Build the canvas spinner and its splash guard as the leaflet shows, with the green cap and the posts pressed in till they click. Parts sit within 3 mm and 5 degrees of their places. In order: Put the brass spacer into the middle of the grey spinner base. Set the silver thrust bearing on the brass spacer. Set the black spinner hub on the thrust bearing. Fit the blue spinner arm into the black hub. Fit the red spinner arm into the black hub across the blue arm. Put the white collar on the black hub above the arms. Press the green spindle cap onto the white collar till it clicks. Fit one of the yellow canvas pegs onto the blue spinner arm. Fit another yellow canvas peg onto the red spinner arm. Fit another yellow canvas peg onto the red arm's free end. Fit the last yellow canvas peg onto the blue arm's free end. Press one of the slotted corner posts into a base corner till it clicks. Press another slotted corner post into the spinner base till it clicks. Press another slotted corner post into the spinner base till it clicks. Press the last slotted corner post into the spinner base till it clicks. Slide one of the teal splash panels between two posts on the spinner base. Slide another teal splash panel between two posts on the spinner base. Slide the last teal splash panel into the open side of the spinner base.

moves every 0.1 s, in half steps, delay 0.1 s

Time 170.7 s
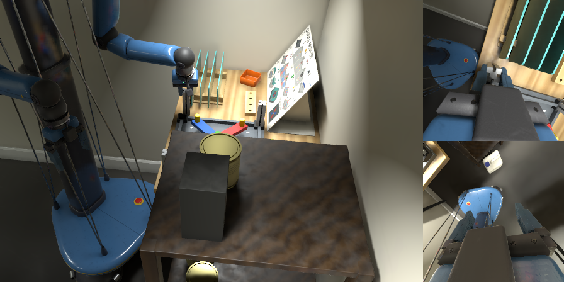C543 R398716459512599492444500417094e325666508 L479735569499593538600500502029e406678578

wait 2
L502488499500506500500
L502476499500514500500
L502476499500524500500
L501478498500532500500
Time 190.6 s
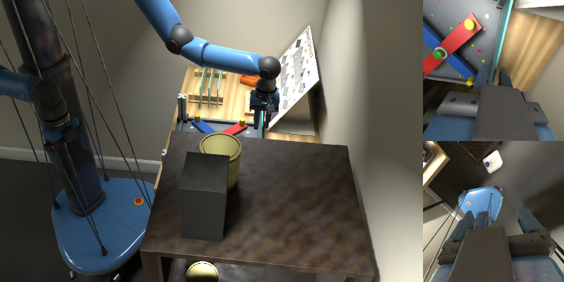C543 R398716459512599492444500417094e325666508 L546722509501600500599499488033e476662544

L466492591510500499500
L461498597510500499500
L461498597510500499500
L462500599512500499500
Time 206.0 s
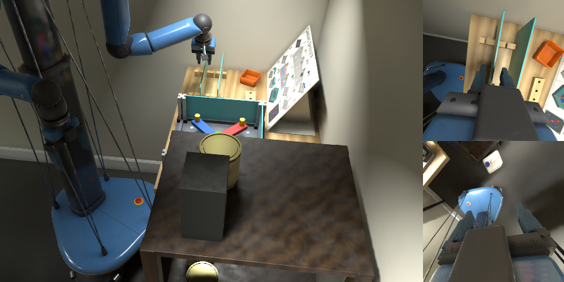C543 R398716459512599492444500417094e325666508 L498727616505593535599500488034e420681568

L499500498500500500484
L501504498494500502500
L501512496486500502500
L501528496484500502500
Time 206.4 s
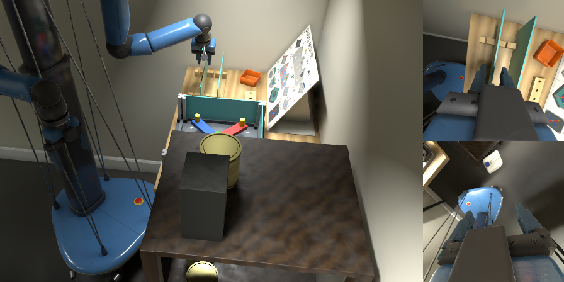C543 R397716459512599492444500417094e325666508 L498728616504594534599500488034e421681568

L499546496490500501500
L499558496494500502500
L499564498498500501500
L500560500
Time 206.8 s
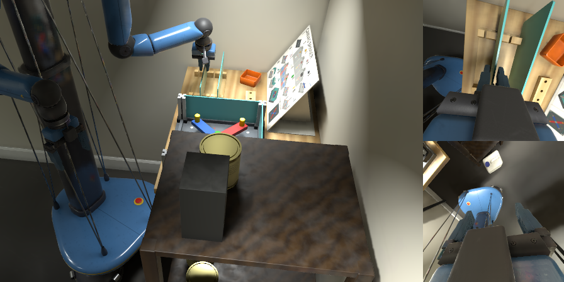C543 R398716459512599492444500417094e325666508 L497737615503597526599500488018e422681568

L500554500
L500536500
L500514500
hold
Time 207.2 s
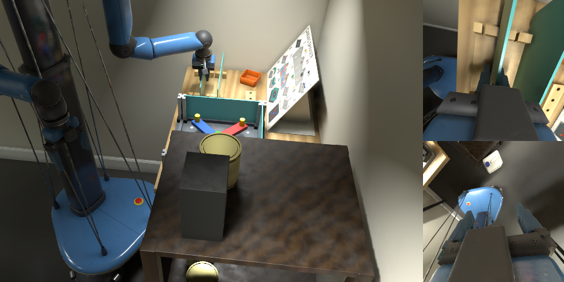C543 R398716459512599492444500417094e325666508 L498749615503597526599500488018e423681569

L500498500500500500482
hold
hold
hold
hold
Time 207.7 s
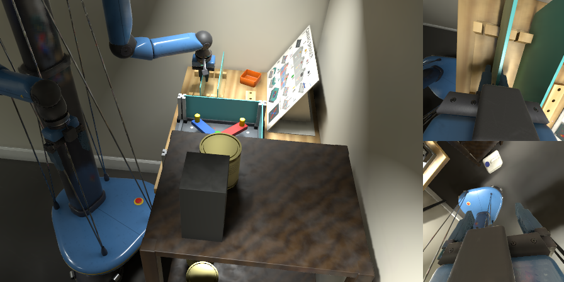C543 R398716459512599492444500417094e325666508 L498749615503597526599500488008e423681569

hold
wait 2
L500472500
L500442500
L500418494500504500500
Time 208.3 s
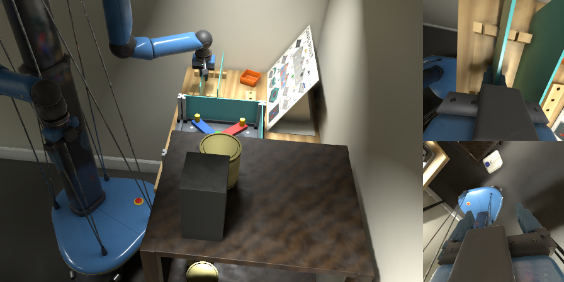C543 R398716459512599492444500417094e325667508 L498747615503597526599500488008e422681569

L502404483500512500500
L504402466500520500500
L503410448500528500500
L505424431501532502500
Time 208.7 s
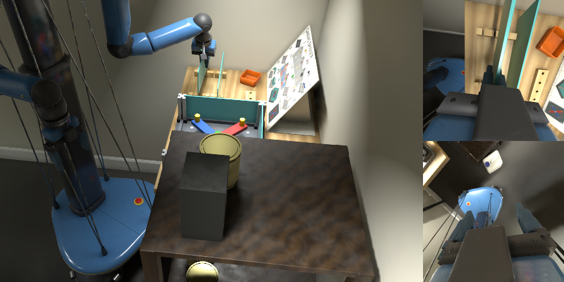C543 R398716459512599492444500417094e325666508 L498727611506597526598500479008e420681568

L508438417499534502500
L509450407498534501500
L509462399500534500500
L508472395500536500500
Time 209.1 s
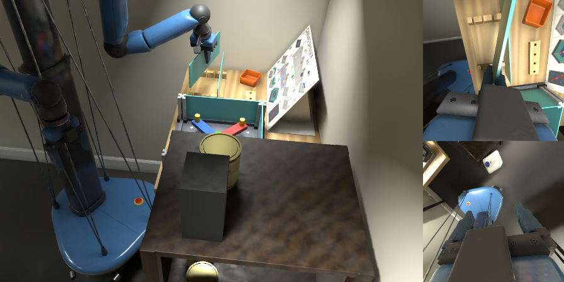C543 R398716459512599492444500417094e325666508 L499712593512596524590500456008e417681569

L508480395498536501500
L509486392498534501500
L511492390498534501500
L511496390498534501500
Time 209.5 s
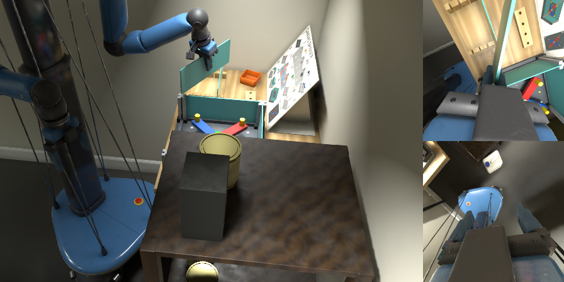C543 R397716459512599492444500417094e325666508 L501707570517596520575501434008e418681571

L508500388498534501500
L508502388498536501500
L506504389498536501500
L506506389498536501500
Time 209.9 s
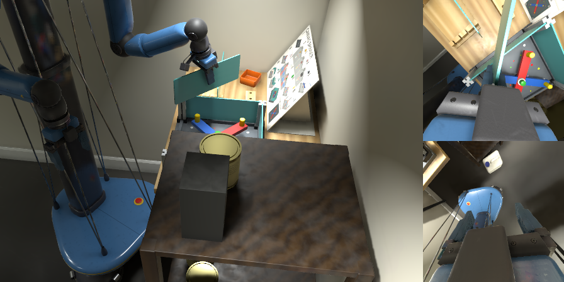C543 R398716459512599492444500417094e325666508 L503707546522596515555501417008e424681571

L509508390498534501500
L508508388498534501500
L508506388498536501500
L508506388500536500500
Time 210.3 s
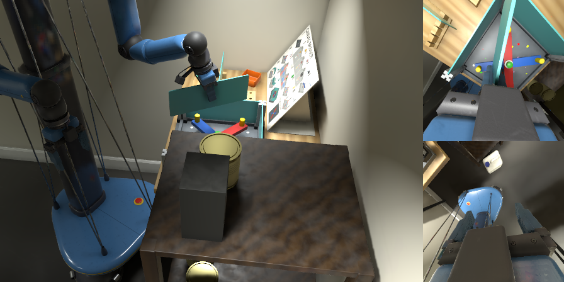C543 R398716459512599492444500417094e325666508 L504708523525597509532500405008e432681565

L506508389500534500500
L506508389498534501500
L507510391498534501500
L507512391498530501500
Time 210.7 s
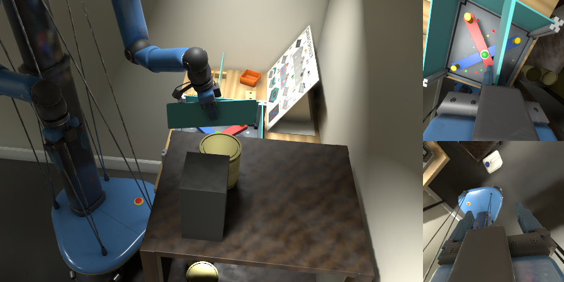C543 R398716459512599492444500417094e325666508 L505710498526597502506501400008e440678554

L505512393498524501500
L505516408498514501500
L503518431
L501512463499502498500
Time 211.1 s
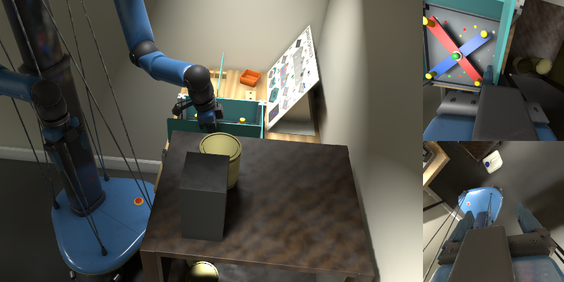C543 R398716459512599492444500417094e325666508 L506713476525597498489500401008e446674541

L501502487
hold
hold
hold
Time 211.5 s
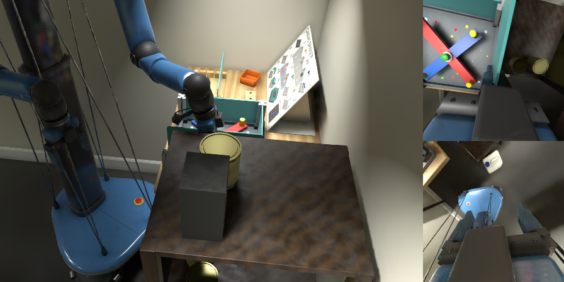C543 R398716459512599492444500417094e325666508 L507715471526596497488500401008e447672538

hold
L499500498
L501500498
hold
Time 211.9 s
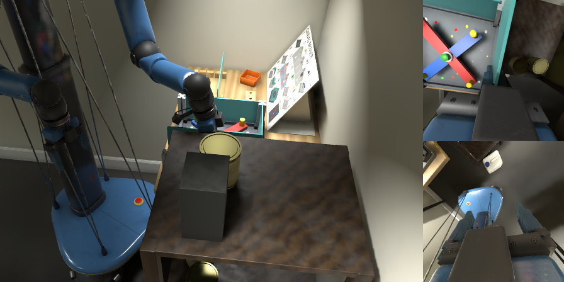C543 R398716459512599492444500417094e325666508 L507715471526597497488500401008e447672538

hold
hold
L498502501
L498506501
L500510500
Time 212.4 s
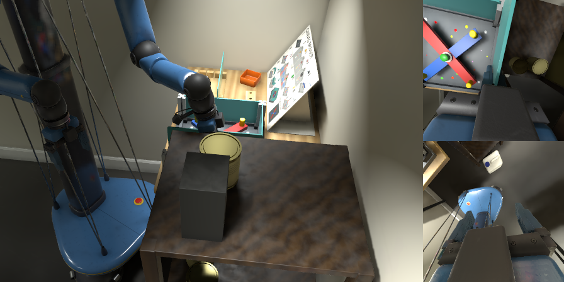C543 R398716459512599492444500417094e325666508 L507715471526596497488500401008e447672538

L500510500
L500508500
L500508500
L501508502
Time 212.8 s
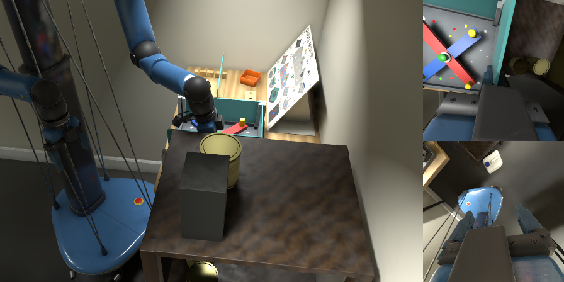C543 R398716459512599492444500417094e325666508 L507717471526596497488500401008e447673538

hold
L498502501
hold
L500498500
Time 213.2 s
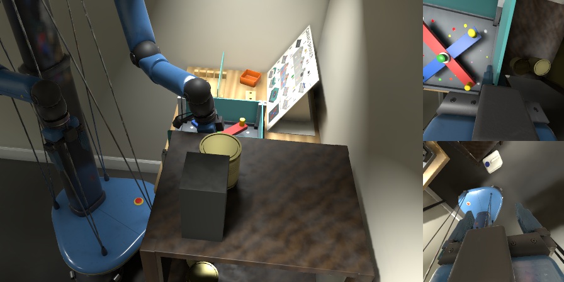C543 R398716459512599492444500417094e325666508 L507719471526596497488500401008e447673539

hold
L500498500
hold
L500506500
L500522500
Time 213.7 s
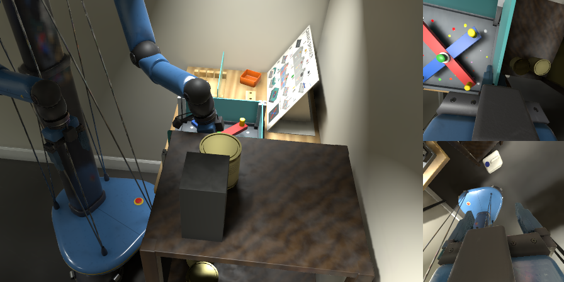C543 R398716459512599492444500417094e325666508 L507719471526596497488500401008e447673539

L500536500
L498544501
L498548501
L500548500
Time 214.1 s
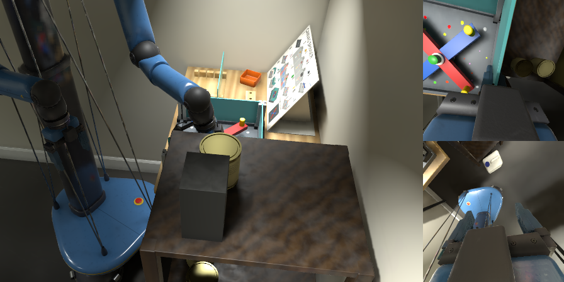C543 R398716459512599492444500417094e325666508 L507727471526597497488500401008e447673539

L500548500
L501546502
L499542502
L498534501
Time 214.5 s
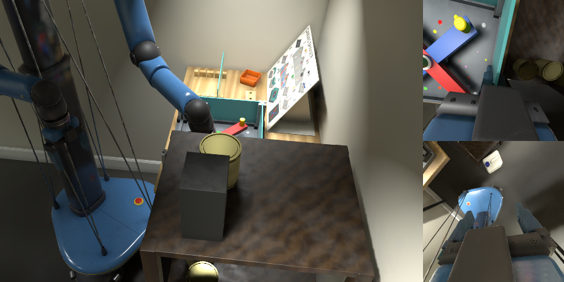C543 R398716459512599492444500417094e325666508 L507738471526596497488500401008e447673539

L500522500
hold
L500500500
hold
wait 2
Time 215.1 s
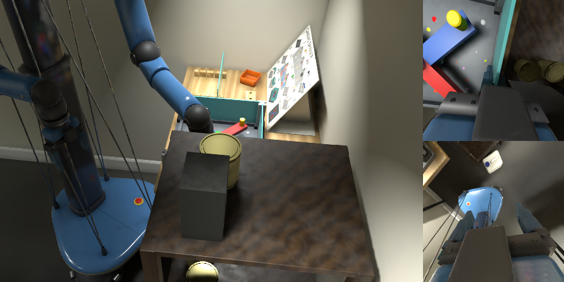C543 R398716459512599492444500417094e325666508 L507742471526597497488500401008e447672538

hold
hold
hold
L500500500500500500510
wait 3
L500488500
